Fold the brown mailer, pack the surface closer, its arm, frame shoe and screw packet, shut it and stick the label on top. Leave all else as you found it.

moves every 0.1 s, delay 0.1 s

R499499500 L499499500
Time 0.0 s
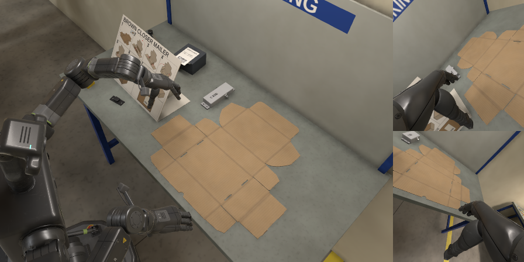C553 R477742338500600500591500542096t515488623i521606624m504606625r487607622l472604602e428685252 L468728454500600500409500458096t515512623i521394624m504394625r487393622l472396602e386717480

R498496500 L498496500
R498489499500500499500e495488501 L497488499e504501497
R497480499e492476501 L497479499500500499500e506498494
R497473499e492469502 L497472499e506492491
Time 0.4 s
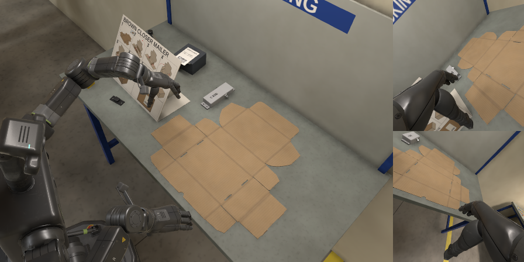C553 R477737338501600500591499542096t515488623i521606624m504606625r487607622l472604602e426681252 L468723453500600500409500458096t515512623i521394624m504394625r487393622l472396602e388716479

R498472500e494469503 L497472500e506488490
R499475500e495471503 L499476500e504487491
R500478500e496473502 L500479500e502486492
R500479500e497474502 L500480500e501486493
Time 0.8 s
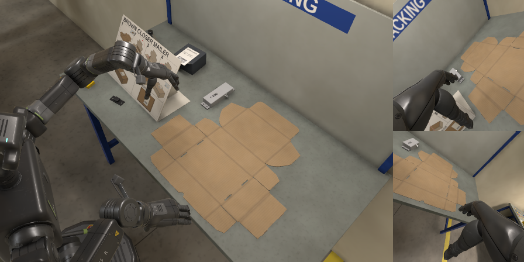C553 R476727337500600500591500542096t515488623i521606624m504606625r487607622l472604602e424669254 L467713453501600500409500458096t515512623i521394624m504394625r487393622l472396602e389710475

R500479501e497474502 L500479500e501485493
R499480501e497475502 L500481500e501486493
R499481500e498476502 L499481501e502488493
R499481500e498476502 L499481501e503489492
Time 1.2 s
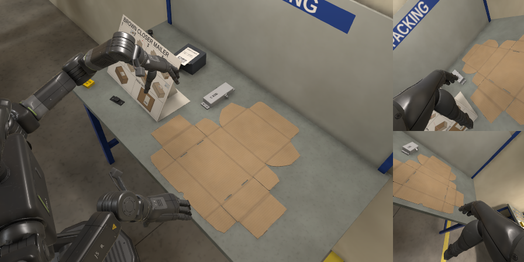C553 R476719337500600500591500542096t515488623i521606624m504606625r487607622l472604602e423658255 L468705453500600500409500458096t515512623i521394624m504394625r487393622l472396602e390705473

R500484500e500476503 L500485500e503491492
R500491500e501482503 L501493500e504498493
R500498501500500501500 Le503503496
L499501501500500501500
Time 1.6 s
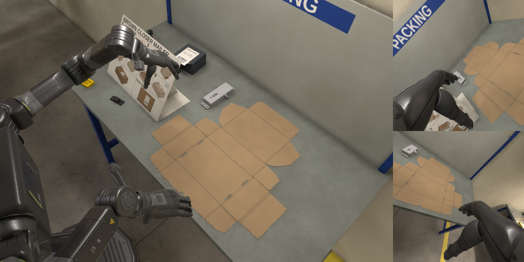C553 R477715338500600500591500542096t515488623i521606624m504606625r487607622l472604602e424651256 L468702453500600500409500458096t515512623i521394624m504394625r487393622l472396602e391703470

R499498500500500500500
L499497500
R498498500
B500499500
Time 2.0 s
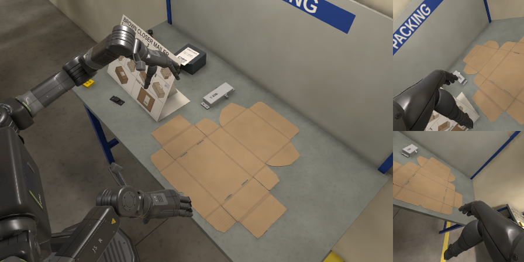C553 R477715338500600500591500542096t515488623i521606624m504606625r487607622l472604602e423651256 L468702454500600500409500458096t515512623i521394624m504394625r487393622l472396602e392703470

B503495502
B507487506
B512478511
B516469515
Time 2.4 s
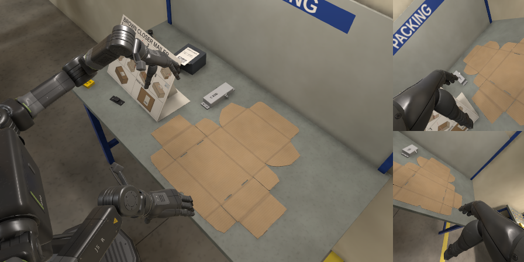C553 R481715337500600500590500544096t515488623i521606624m504606625r487607622l472604602e430651254 L470701453500600500410500456096t515512623i521394624m504394625r487393622l472396602e394703467

B520461518
B524455521
B527450524
B530445526
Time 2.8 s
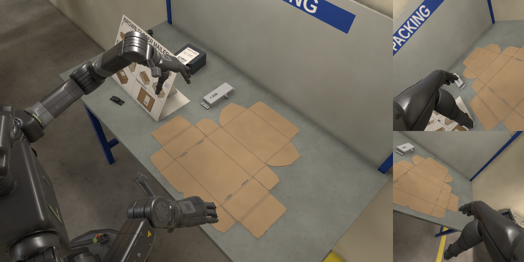C553 R499715331500600500587500549096t515488623i521606624m504606625r487607622l472604602e453651245 L482701446500600500413500451096t515512623i521394624m504394625r487393622l472396602e404703456

B531442527
B532441528
B532441528
B532442527
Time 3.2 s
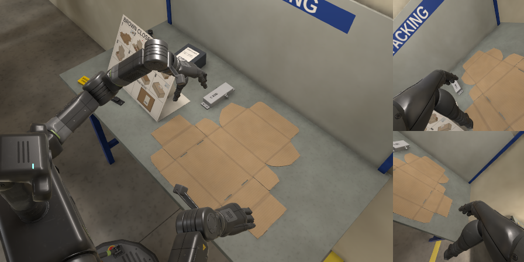C553 R525715326500600500582500557096t515488623i521606624m504606625r487607622l472604602e486651237 L498702439500600500418500443096t515512623i521394624m504394625r487393622l472396602e419703443

B531443527
B528447525
B526452523
B522459520
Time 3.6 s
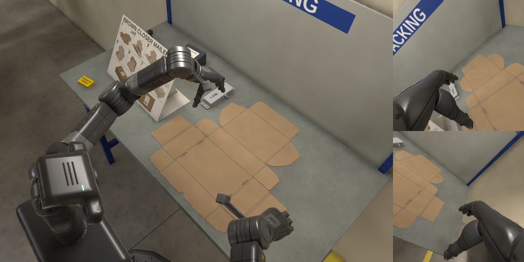C553 R549715323499600500578501563096t515488623i521606624m504606625r487607622l472604602e515651232 L513702434499600500422500437096t515512623i521394624m504394625r487393622l472396602e434703432

B519465517
B514473512
B510481508
B505490505
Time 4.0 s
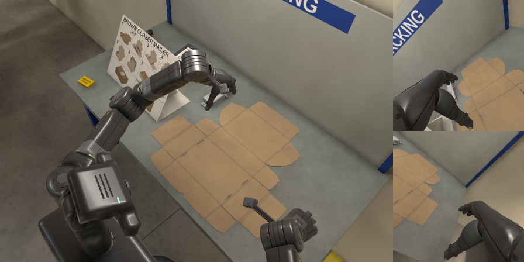C553 R561715323499600500575500566096t515488623i521606624m504606625r487607622l472604602e532651230 L520702432499600500425500434096t515512623i521394624m504394625r487393622l472396602e441703427

hold
hold
hold
hold
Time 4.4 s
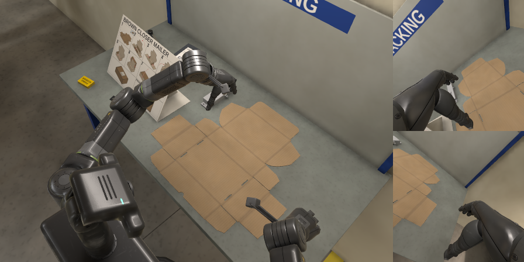C553 R560715324500600500575500566096t515488623i521606624m504606625r487607622l472604602e533651230 L519701432500600500425500434096t515512623i521394624m504394625r487393622l472396602e442703426

hold
hold
hold
hold
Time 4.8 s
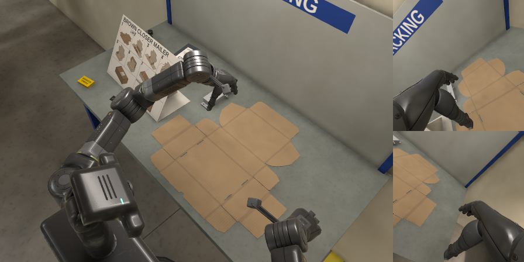C553 R561715323500600500575500566096t515488623i521606624m504606625r487607622l472604602e533651230 L521702432500600500425500434096t515512623i521394624m504394625r487393622l472396602e442703426

hold
Lm500501500
Li498500500m500515500r500508501l500501501
Li496500500m500547485r500538496l502520507
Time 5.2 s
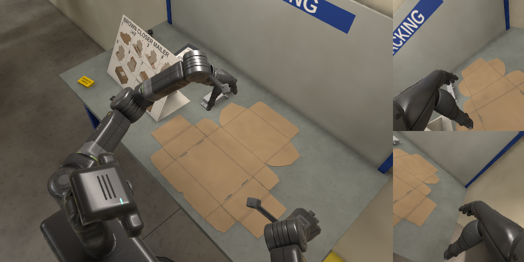C553 R561715323500600500575500566096t515488623i521606624m504606625r487607622l472604602e533651230 L520702432500600500425500434096t515512623i521394624m504397625r488395622l472396602e442703426

Li495500500m501555465r502563471l505552499
Lm502543453r502554450l507563471
Li498500500m502518464r502528451l505543452
Lr501505472l502514460
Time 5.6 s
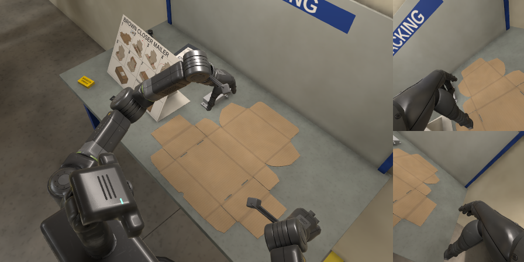C553 R561715323500600500575500566096t515488623i521606624m504606625r487607622l472604602e533651230 L520702432500600500425500434072t515512623i516396624m506455580r490460576l479462579e442703426

Lm501501494l500500484
Lr500500497l501501497
Rm500499500 Ll501500498
Ri498500500m500485500r500492501l500499501 Lr500500499
Ri496500500m500453485r500462496l502480507
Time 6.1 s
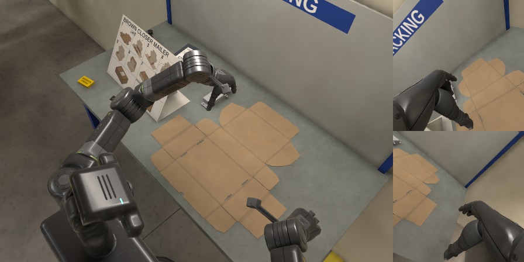C553 R561715323500600500575500566096t515488623i521606624m504606625r487607622l472604602e533651230 L520702432500600500425500434072t515512623i516395624m507456575r490460567l479462561e442703426

Ri495500500m501445465r502437471l505448498
Rm502457453r502446450l507437471 Ll500499499
Ri498500500m502482464r502472451l505458452
Rr501495472
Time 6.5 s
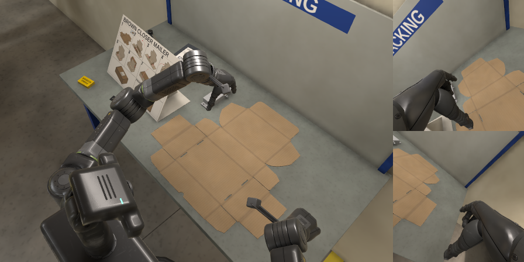C553 R561715323500600500575500566072t515488623i516604624m505546585r489541584l478543590e533651230 L520702432500600500425500434072t515512623i516395624m507456574r490460566l479461560e442703426

Rm501499494l500500482
Rr500501497
R496497490500496500500l501500498 L498504499500501500500
R490494473500488500500r500500499 L497514499500503500500e488504505
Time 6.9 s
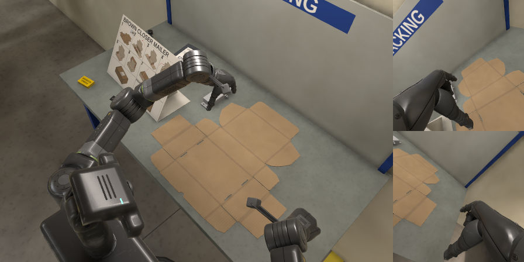C553 R561715323500600500575500566072t515488623i516605624m506544575r490540567l478539561e533652228 L520702432500600500425500434072t515512623i516395624m507456574r490460566l479461560e442704426

R485492459500482500500 L496521498500505500500e482507507
R483493455500480500500 L495522497500506500500
R486497462500482500500 L496520498500505500500
R492503475499486500500 L497517500500503500500
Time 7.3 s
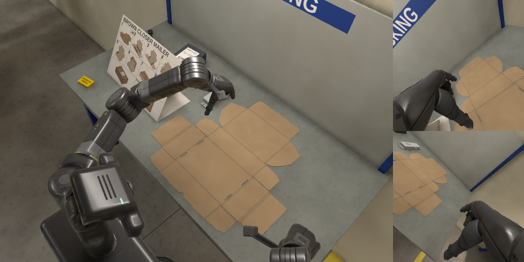C553 R555713307500600501557499582072t515488623i516606624m506544574r490540566l479539560e534678208 L519710431499600500420499439072t515512623i516395624m507456574r490460566l479461560e436708429

R497508485499490500500 L498512501500503499500
R499509488499491500500e519561503 L497510502
R500512491499492500500e527575518 L497511501500503500500
R508525501499494500500e522564522 L497515499500504500500
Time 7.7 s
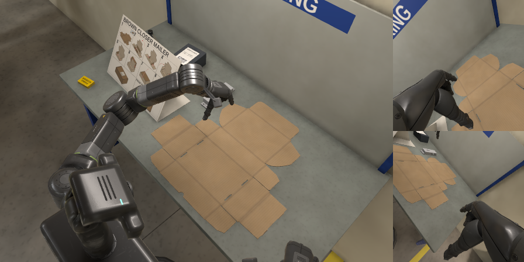C553 R554716301500600501543499590072t515488623i516606624m506544574r490540566l479539560e542705209 L518716431500600500418500442072t515512623i516395624m507456574r490460566l479461560e433711429

R517539513e510538514 L497521499500505500500
R522545522499501500500e506520510 L496524500499505500500
R522544526499503500500e510523517 L495524500499505500500
R522543528500504499500 L495523499500505500500
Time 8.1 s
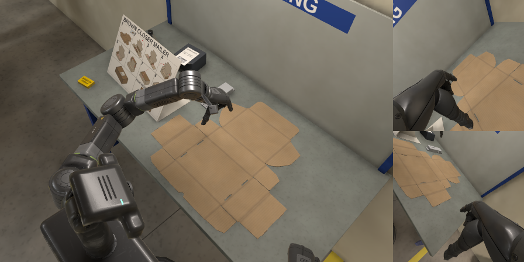C553 R562732306499600500541500591072t515488623i516606624m506544574r490540566l479539560e546719216 L517724431500600500414500448072t515512623i516395624m507456574r490460566l479461560e429717430

R521543530 L495523499500506500500
R518541534501503499500 L496523499500506500500e490518498
R514538539 L496524500500505499500e490519498
R505532544 L496524499500505499500
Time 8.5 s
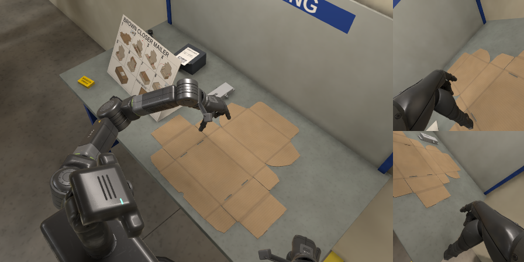C553 R570749319499600500544500590072t515488623i516606624m506544574r490540566l479539560e550734228 L516734431500600500411500455072t515512623i516395624m507456574r490460566l479461560e425724429

R497527549500500499500 L494524499500506500500
R488518553500498499500 L495523499500506500500
R482512553500497499500 L495523499500505500500
R479509553501497499500 L495523498500505500500
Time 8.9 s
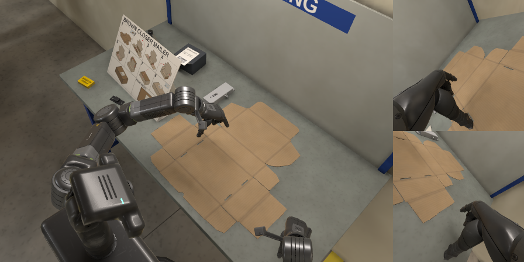C553 R568760340499600499543501590072t515488623i516606624m506544574r490540566l479539560e554745250 L515745430500600500407500462072t515512623i516395624m507456574r490460566l479461560e420729429

R478507551501496500500 L495523498500505500500
R477507552501496500500 L496523499500506500500
R477506552500496500500 L496523499500506500500
R477507552500496499500 L496524499500505499500
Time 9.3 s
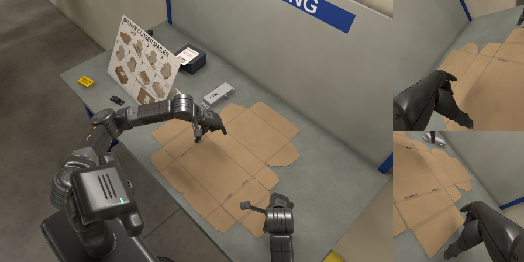C553 R559764362499600500538500593072t515488623i516606624m506544574r490540566l479539560e553750272 L513755430500600500405500470072t515512623i516395624m507456574r490460566l479461560e416734428

R477506551501496499500 L496524498500505499500
R476507551501496500500 L496523498500505500500
R478508548501496500500 L496523498500505500500
R487517530 L498526498
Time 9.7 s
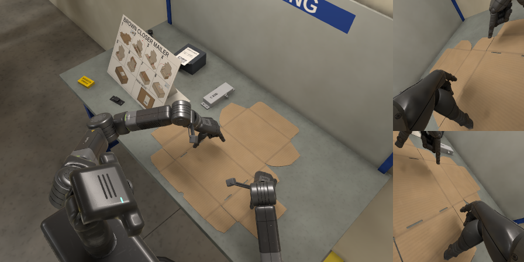C553 R550767383500600499532501595072t515488623i516606624m506544574r490540566l479539560e548750291 L512765430500600500403500477072t515512623i516395624m507456574r490460566l479461560e412738426

R495524511 L499528498
R500522498 L500521498500501500500
R501513497 L501512498
R501507498 L500506499
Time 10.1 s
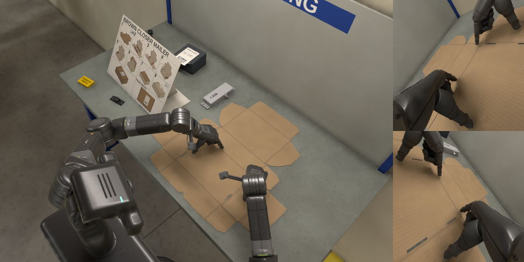C553 R548775389500600500531500595072t515488623i516606624m506544574r490540566l479539560e546753292 L511775430500600500402500479072t515512623i516395624m507456574r490460566l479461560e410741425

R500506499 L500506499
hold
hold
hold
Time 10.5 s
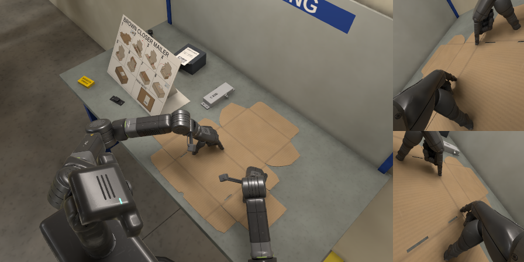C553 R548776389500600500531500595073t515487623i515606624m506544574r490540566l479539560e545754292 L511776430500600500402500480073t515513623i515394624m507456574r490460566l479461560e411742424

R505504494 L503504495
R510504488 L508504489
R517504480t500501500 L516504481t501498501
R522504475t498501500i499499500 L521503475t503496501
